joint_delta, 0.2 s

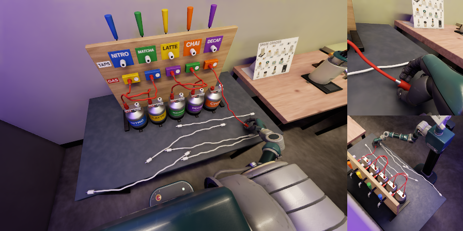R joints -8 20 59 73 64 -46 -27, 356 -612 21, 50 16 -85, 65 -72 25, 20, tips 15 29 124, 24 64 125, 6 64 125, -10 40 66, -21 39 59. Torso joints 730. Base. Head -16 56. Camera 119 -25 719, 54 -15 -83, -28 -96 0

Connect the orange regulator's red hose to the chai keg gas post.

R500500500499500500500502t500499501i500502500m500501500r500500499l500500500 B500500500
